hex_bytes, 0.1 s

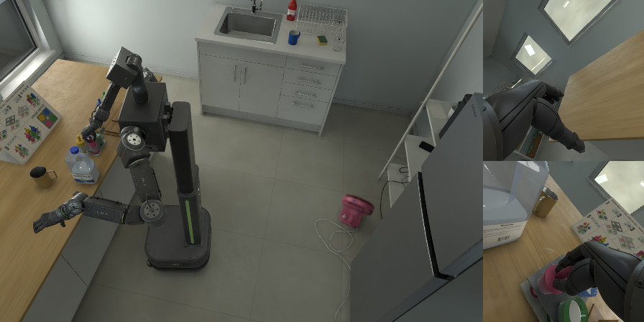R -802 1506 1365, -2 100 -4, -97 -3 -26, 11, tips 12 25 105, 20 48 105, 5 50 104, -9 36 47, -18 35 43. L -722 1292 694, -32 94 -8, 91 34 25, 81, tips 12 8 104, 18 -87 105, 3 -88 106, -10 -88 102, -24 -87 86. Base. Camera 1611, 4 77 64, 100 -5 0

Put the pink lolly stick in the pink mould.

8027FF7CB800800800A347FF7EE80080082B7FF8008208068007FE81B800800800800800800800800800000800800800800800800800800800800800800800800800800800800
